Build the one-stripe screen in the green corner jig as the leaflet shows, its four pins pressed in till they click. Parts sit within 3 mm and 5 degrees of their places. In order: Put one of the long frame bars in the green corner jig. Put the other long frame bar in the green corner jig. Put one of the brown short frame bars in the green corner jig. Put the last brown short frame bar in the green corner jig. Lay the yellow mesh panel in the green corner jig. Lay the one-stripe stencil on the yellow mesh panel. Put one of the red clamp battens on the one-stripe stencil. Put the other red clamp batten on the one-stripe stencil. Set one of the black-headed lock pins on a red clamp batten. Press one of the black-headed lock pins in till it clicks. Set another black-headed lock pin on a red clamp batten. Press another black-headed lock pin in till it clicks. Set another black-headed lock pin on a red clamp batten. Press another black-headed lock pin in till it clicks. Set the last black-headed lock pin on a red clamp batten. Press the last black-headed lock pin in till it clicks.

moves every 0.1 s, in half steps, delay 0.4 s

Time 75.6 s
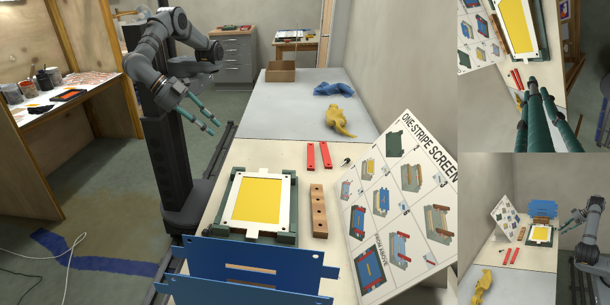C531 R476602450571570489431565468030e445525506

B501446500
B501441500
B500436501
B501433501
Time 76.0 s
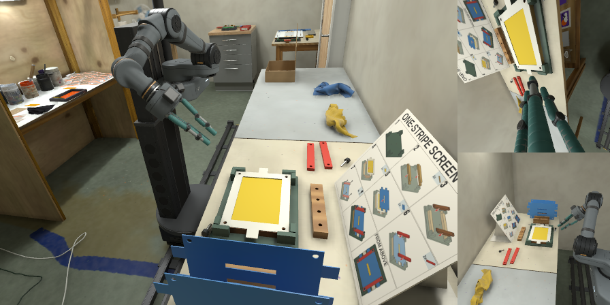C531 R472602432571570489431565468030e442525489

B501431500
B500430500
B501430501
B501430501
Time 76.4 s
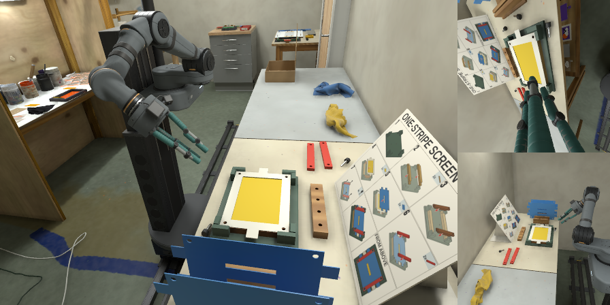C531 R466602402571570489431565468030e436525462

B500432501
B500434500
B501437500
B501440501
